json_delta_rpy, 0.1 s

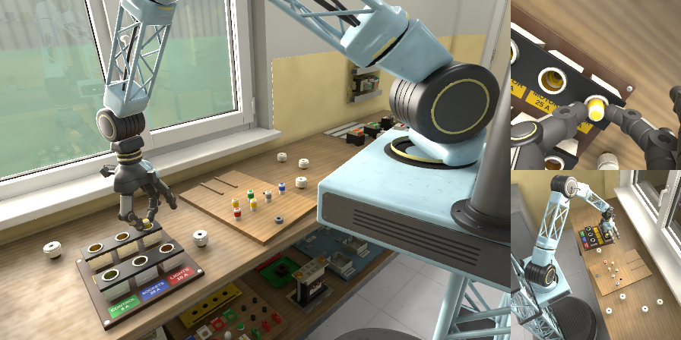R 667 302 82, 0 0 -100, 34 -94 0, 19, tips 0 -22 176, 30 98 176, 0 20 178, -30 95 177. Camera -50 644 544, 60 -69 -41, -77 -64 -5

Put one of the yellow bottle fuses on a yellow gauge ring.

{"arm": {"grip": 0.13, "thumb": {"thumb_x": 0.0, "thumb_y": -1.1, "thumb_z": 0.1}}}
